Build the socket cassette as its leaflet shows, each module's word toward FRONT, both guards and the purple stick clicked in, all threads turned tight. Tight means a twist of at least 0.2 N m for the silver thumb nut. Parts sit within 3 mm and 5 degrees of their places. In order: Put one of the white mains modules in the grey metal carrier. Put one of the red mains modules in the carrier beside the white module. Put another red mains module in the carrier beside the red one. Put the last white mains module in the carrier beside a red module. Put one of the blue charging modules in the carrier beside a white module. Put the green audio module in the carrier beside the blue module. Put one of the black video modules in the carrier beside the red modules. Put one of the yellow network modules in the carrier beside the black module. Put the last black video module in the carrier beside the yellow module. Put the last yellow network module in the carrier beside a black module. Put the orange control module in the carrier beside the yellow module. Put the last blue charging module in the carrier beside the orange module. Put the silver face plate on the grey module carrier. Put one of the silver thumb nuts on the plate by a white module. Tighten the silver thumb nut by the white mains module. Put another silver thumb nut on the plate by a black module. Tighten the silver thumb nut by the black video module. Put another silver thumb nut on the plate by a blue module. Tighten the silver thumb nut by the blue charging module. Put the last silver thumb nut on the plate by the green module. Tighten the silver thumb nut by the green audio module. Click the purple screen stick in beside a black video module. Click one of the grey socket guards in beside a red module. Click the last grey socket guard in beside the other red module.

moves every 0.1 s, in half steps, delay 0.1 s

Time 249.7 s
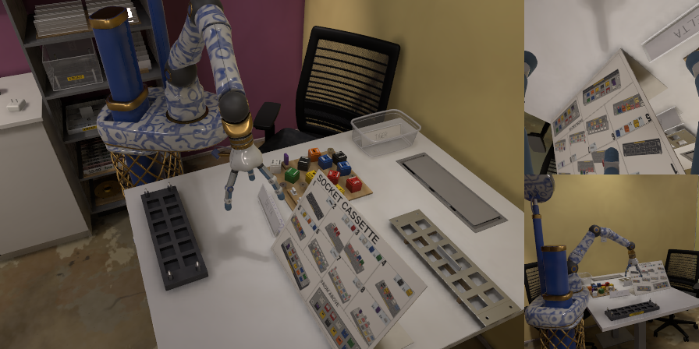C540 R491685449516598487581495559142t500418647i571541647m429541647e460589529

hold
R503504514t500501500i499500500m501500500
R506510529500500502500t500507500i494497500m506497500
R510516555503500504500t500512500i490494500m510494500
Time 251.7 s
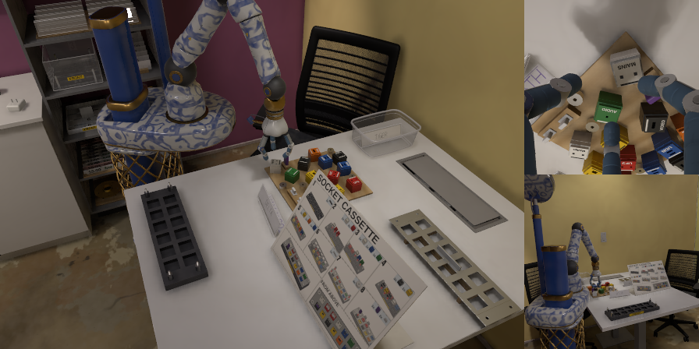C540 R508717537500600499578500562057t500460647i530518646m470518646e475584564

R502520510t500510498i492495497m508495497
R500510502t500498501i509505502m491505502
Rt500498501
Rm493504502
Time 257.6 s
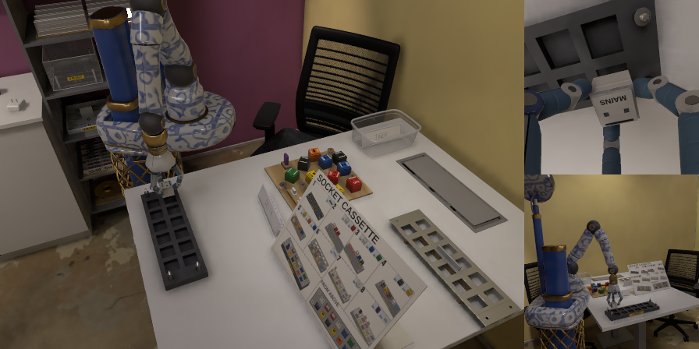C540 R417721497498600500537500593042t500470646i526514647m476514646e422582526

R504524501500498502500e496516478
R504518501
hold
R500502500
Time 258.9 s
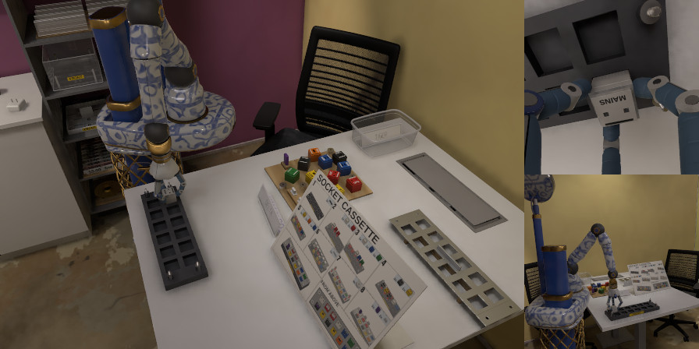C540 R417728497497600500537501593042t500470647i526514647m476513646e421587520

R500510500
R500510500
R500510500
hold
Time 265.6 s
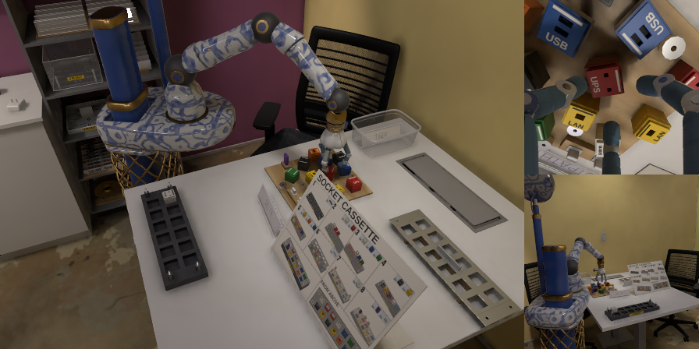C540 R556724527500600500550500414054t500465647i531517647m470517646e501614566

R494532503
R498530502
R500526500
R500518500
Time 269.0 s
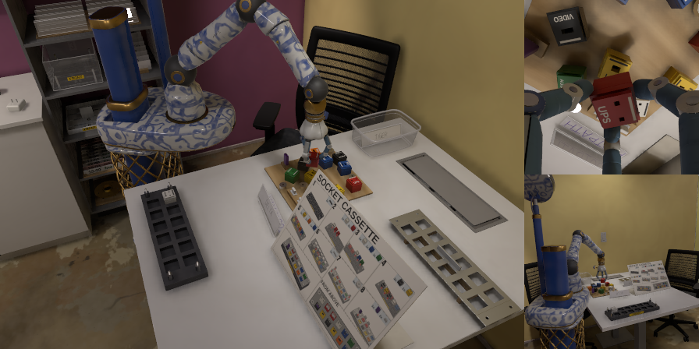C540 R533709521501600499553499415042t500471646i525515646m475515646e487594566

R369486452500480502500m513491494e438448465
R371492453500480502500e440458463
R369496454500480502500e440464463
R369498454500480502500e444470462
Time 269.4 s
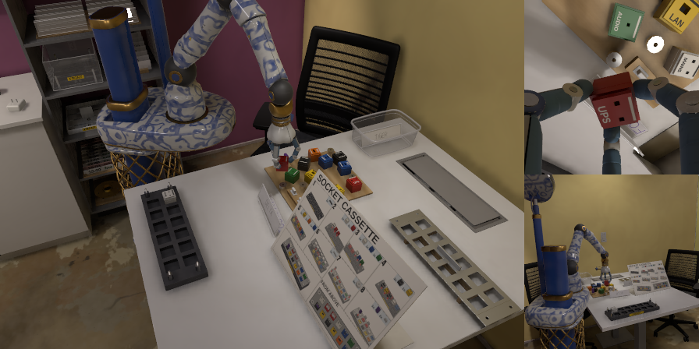C540 R506707512502600500565499424042t500471646i525515646m475515646e473584558

R367500452500478502500
R369500454500478502500
R369502456500480502500
R367502456500480502500
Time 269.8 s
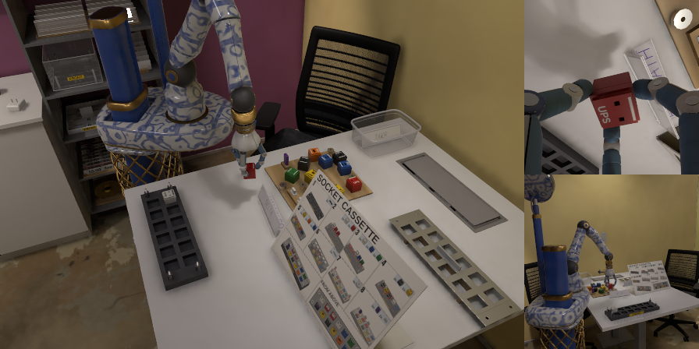C540 R478707502502600500576499435042t500471646i525515646m475515646e460579549

R366504456500480502500
R368504458500480502500
R366506458498480502500
R368510460498480502500i486490494
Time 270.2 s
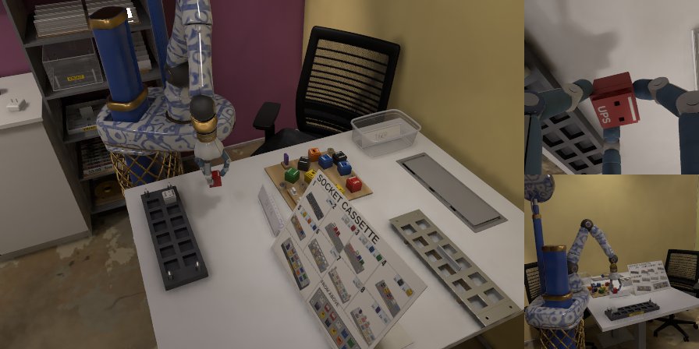C540 R450708493502600500585498448042t500471646i525515646m474515646e448578540

R373516463500480502500
R390528468500482502500
R414544476498486502500
R442554483498490502500
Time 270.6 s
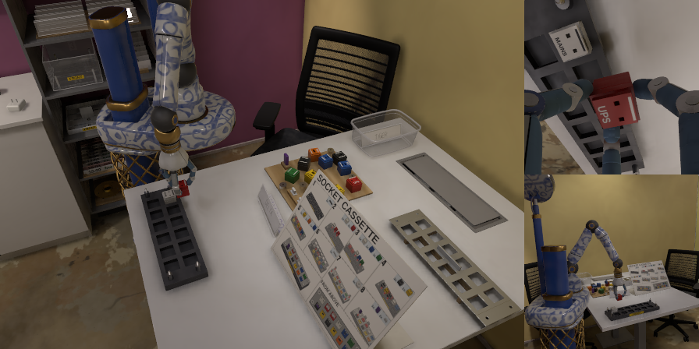C540 R426714487502600501591499459042t500471646i526515646m475515646e438582528

R468556490500494502500
R487548494498496500500m513490495
R496534499498498500500
R498518502
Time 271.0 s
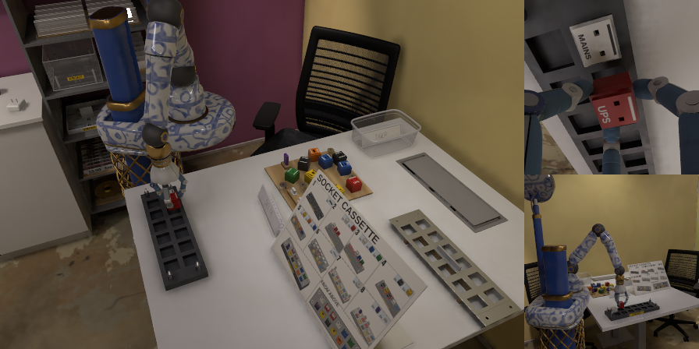C540 R422724485501600501593499463042t500471646i526515646m474514646e434588519

hold
R500502500
R500500500
hold
R500500498
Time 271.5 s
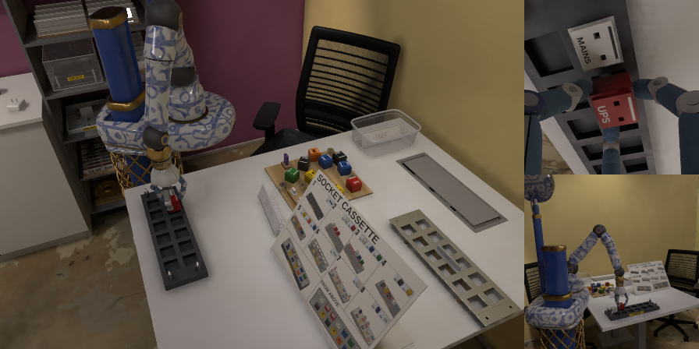C540 R422725486501600501593499462042t500471647i525515646m474514646e434589518

R497502496499500504500
R497504496
R500506498498500502500
R500508500i487489494
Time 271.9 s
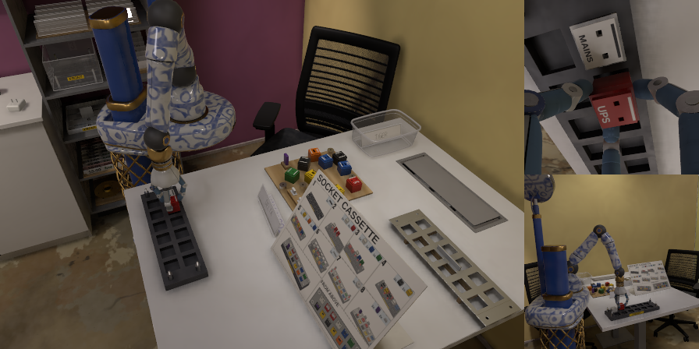C540 R421726485499600500593501463042t500471647i525515646m474514646e435589518

R500510500
R500510500
R500510500
R500510500
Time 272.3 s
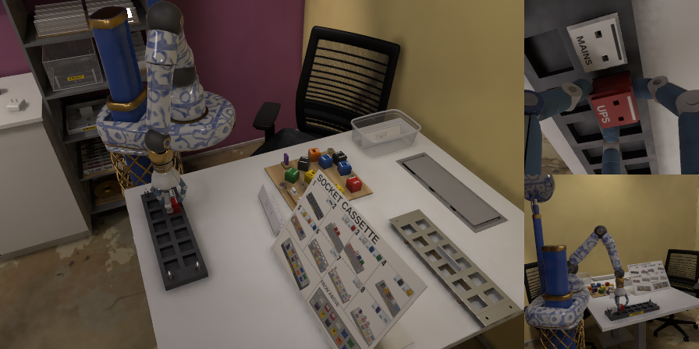C540 R421728485499600500593501463042t500471647i526514646m475514646e434591516

R500512500
R500510500
R500510500
R500508500
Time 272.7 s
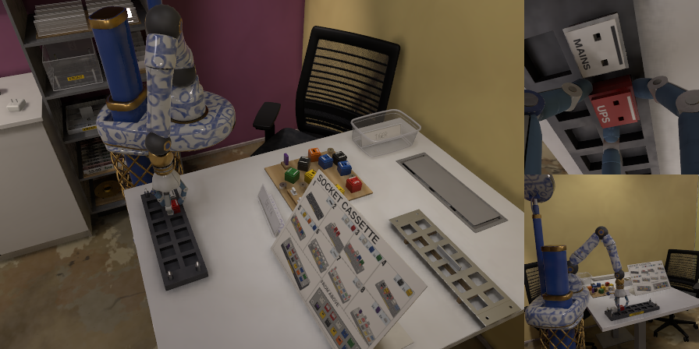C540 R421731485499600500593501463042t500471647i526514646m475514646e434592514

hold
hold
R500500500
hold
hold
R500500500
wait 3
Rt500514495i487491495m512490495
Rt500510497i491494497m509493497
Rt500503499i497498499m503498499
Rt500499500i501500500m500501500
Rt500499500i501500500m499501500
Rt500498500i502501500m498501500
Rt500498500i502501500m498501500
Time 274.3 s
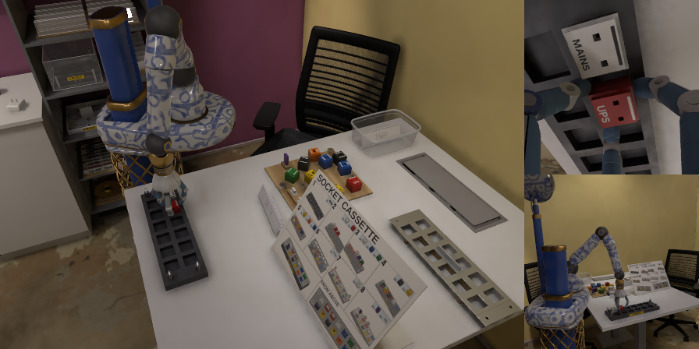C540 R421731485499600500593501463049t500467647i529516646m472516646e434592514

Rt500496500i503502500m497501500
Ri502501500
Rm498501500
Ri501501500m499501500
R500498500
R500492500
R502482500
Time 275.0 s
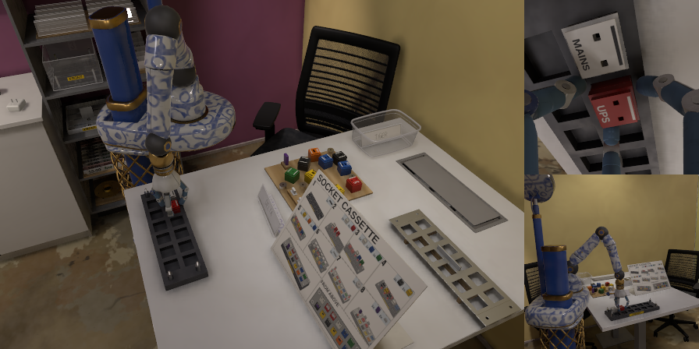C540 R421730485499600500593501462054t500464647i531517646m470517646e434592515

R509466502
R521452504
R545446510
R572450513
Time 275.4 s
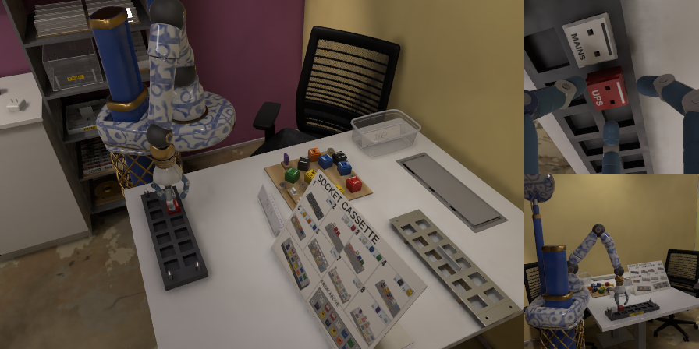C540 R426721486499600499593500462054t500464647i531517646m470517646e438586523

R599464518
R618478520
R629488524
R633492524
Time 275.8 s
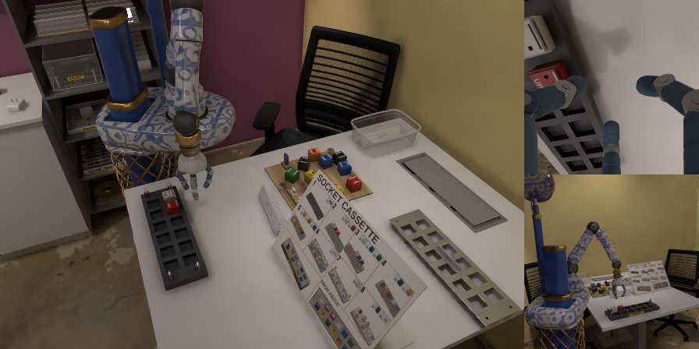C540 R450715490499600499593501462054t500464647i531517646m470517646e452583533

R635494525
R633496526
R633496526e564516537
R633496526e562520535
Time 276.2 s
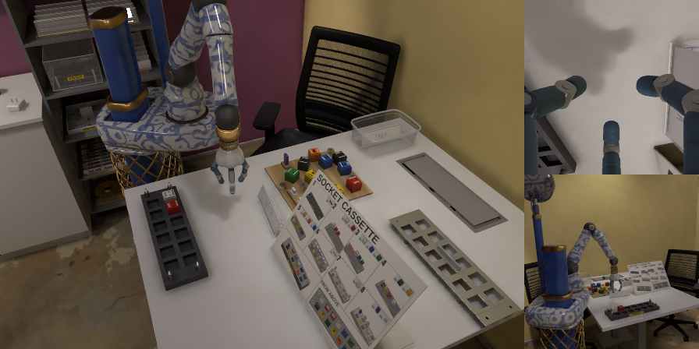C540 R478714495498600500593501462054t500464647i531517646m470517646e466585541

R633498526e557524532
R633498526e557528530
R633498526e556532528
R633498524501498496500e553536524
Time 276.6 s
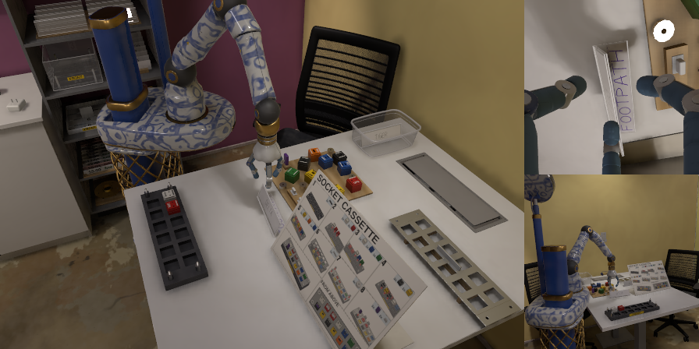C540 R507714501498600500593502462054t500464647i531517646m470517646e479591548

R633498524
R633498526
R633498526
R631498524
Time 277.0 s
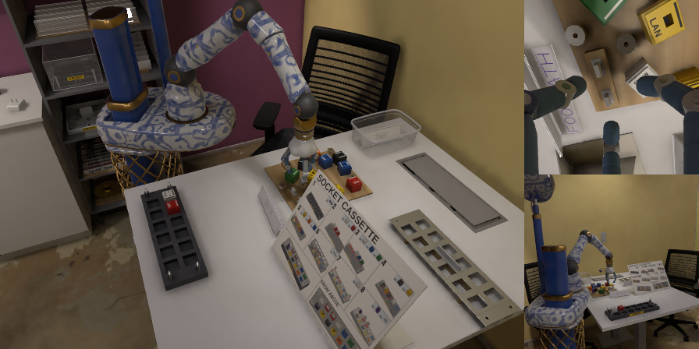C540 R535713506499600500593501463054t500464647i531517646m470517646e490602553

R633498524
R630500522
R620504520
R609512516
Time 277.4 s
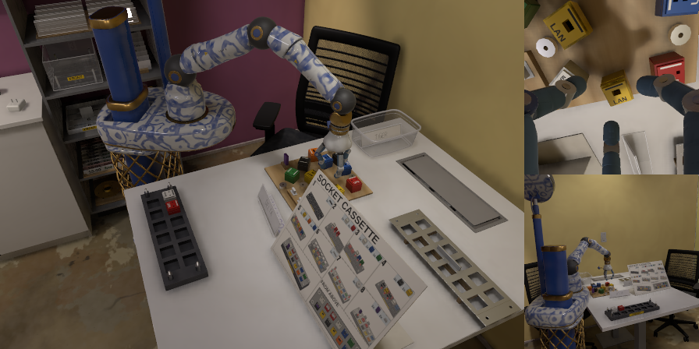C540 R563713511499600500593502463054t500464647i531517646m470517646e501619553

R583520511
R554524506
R527522501
R510518498
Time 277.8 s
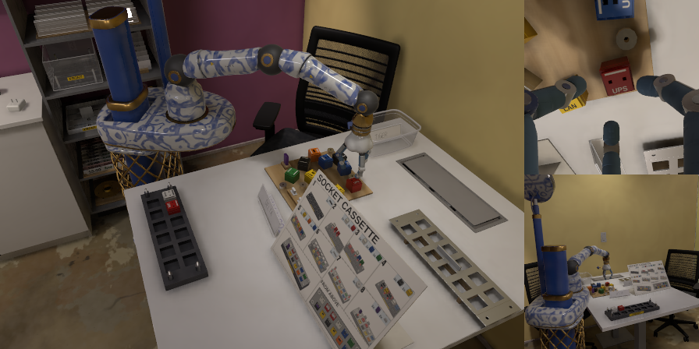C540 R576718514499600500593501464054t500464647i531517646m470517646e506636550

R504510497
hold
hold
hold
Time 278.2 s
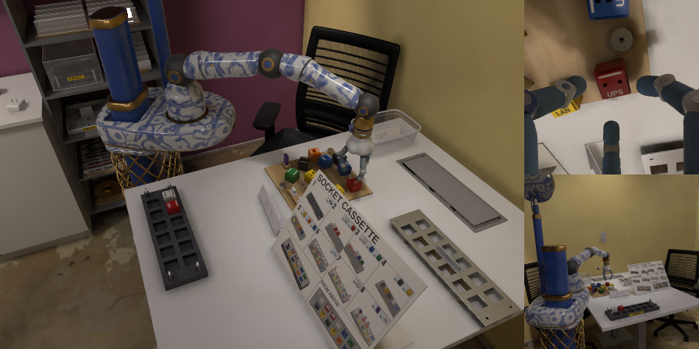C540 R576719514500600500593500464054t500464647i531517646m470517646e506637549

hold
R498506500
R498512498
R498522498498500500500
R500530498
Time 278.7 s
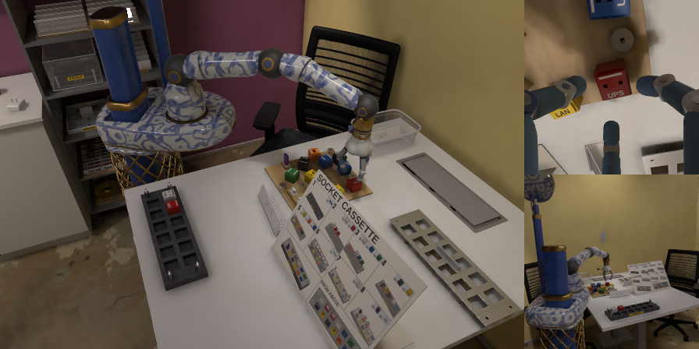C540 R576721513500600500593500464054t500464647i531517646m470517646e506638549

R500536500
R498536500500500498500
R498530500
R500522500
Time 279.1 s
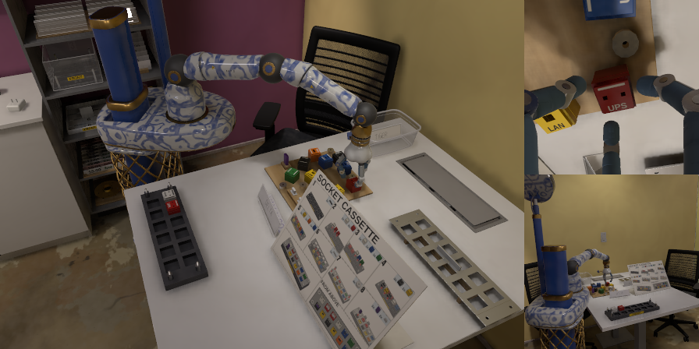C540 R576729513500600499593500464054t500464647i531517646m470517646e507641549

R500516500
R500510500
R500504500
hold
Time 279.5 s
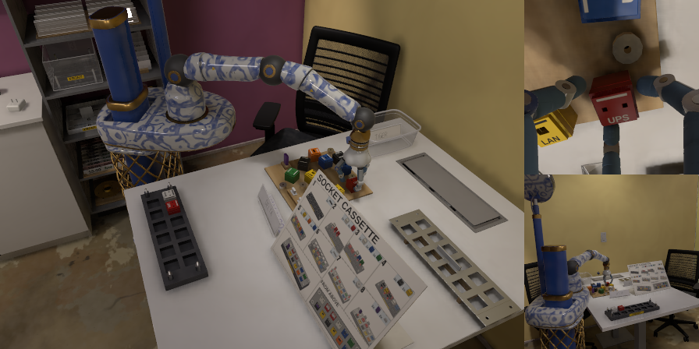C540 R576732513500600499593499464054t500464647i531517646m470517646e507643549

hold
hold
Rt500506500i496498500m504498500
hold
Ri496498500m504498500
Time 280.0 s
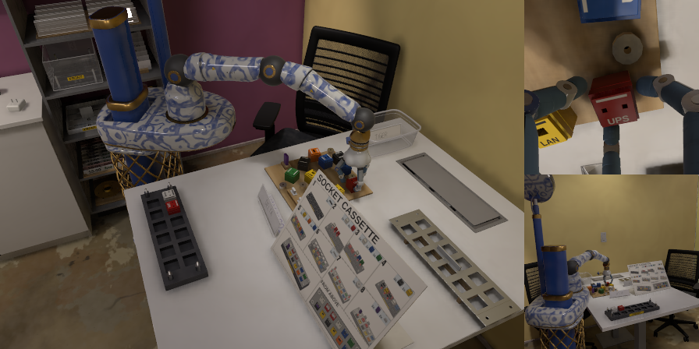C540 R576732513500600499593499464048t500469647i528516646m472516646e507643549

Rt500506500i496498500m504498500
Rt500502500i499500500m501500500
Rt500506498i494496498m506496498
Rt500510496i488492495m512493495
Rt500513495i484490493m516490493
R500494500m515491494
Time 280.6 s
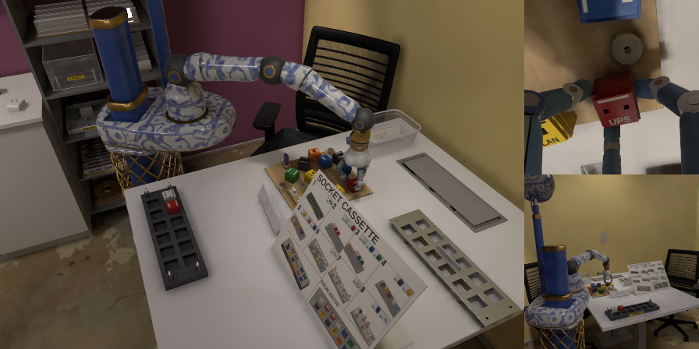C540 R576732513500600499593499464043t500472647i526516646m475515646e507643549

R500486500i485491494
R498474500m513492495
R496458499500502500500
R487444496500506500500
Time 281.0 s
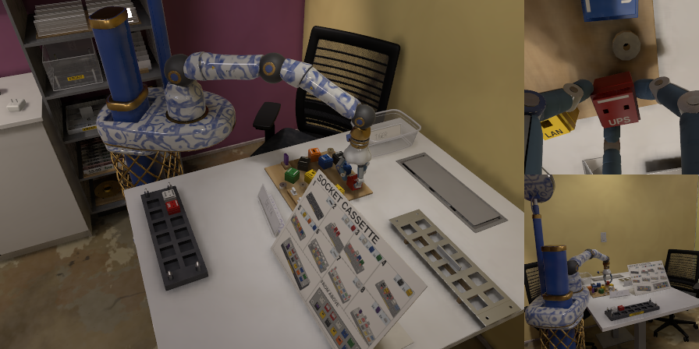C540 R575726513501600499593499463042t500472647i526516646m475515646e506638550

R470434491500512500500
R446434486500518500500e482410522
R421444478500526502500
R399458472500534502500
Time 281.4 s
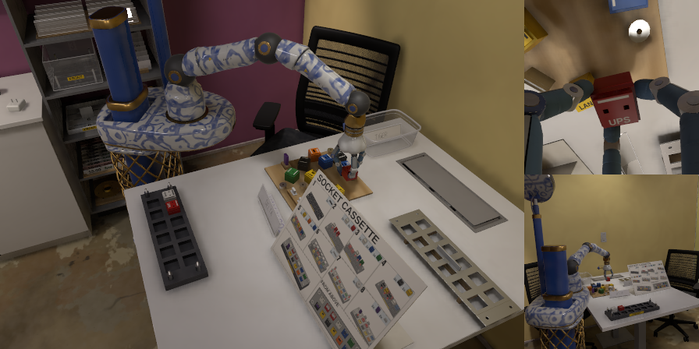C540 R565714510501600499587499451042t500472647i526516646m475515646e502620554

R382470467500538502500i486490495
R373480465500538502500
R369484464500538502500
R369486466500538502500
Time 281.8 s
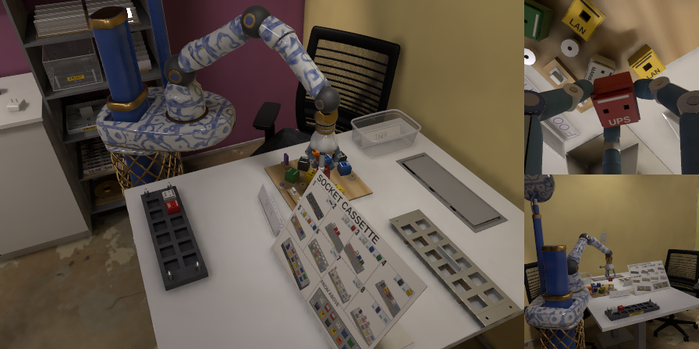C540 R539709503501600499570498429042t500472647i526516646m475515646e491602555

R369488464500540502500
R369492462500540502500
R371496463500538502500
R369498464500538502500e462474483
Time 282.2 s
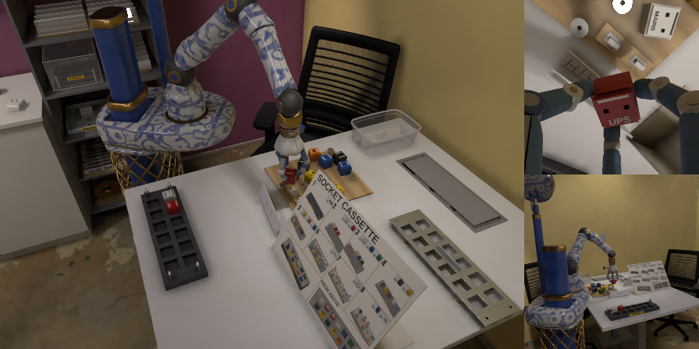C540 R511707496501600499548498412042t500472647i526516646m475515646e481592552

R367500462500540502500e464478480
R371502461500540502500e465482474
R371502463500538502500e465486468
R369502464500538502500i486489494e465490464
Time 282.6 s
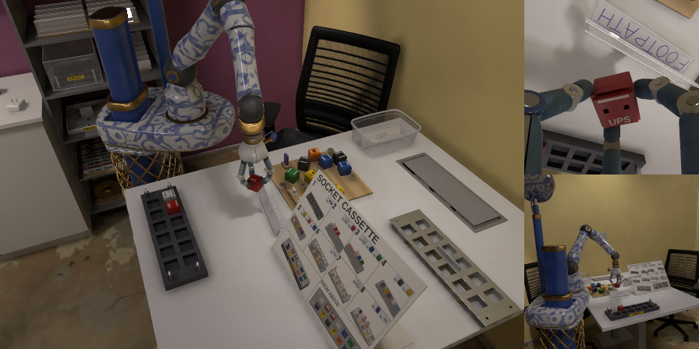C540 R483707488501600499520498402042t500472647i526516646m475515646e472587546

R369502464500538500500e464494460
R371504463500538500500
R371506463500538502500
R373510465500538502500
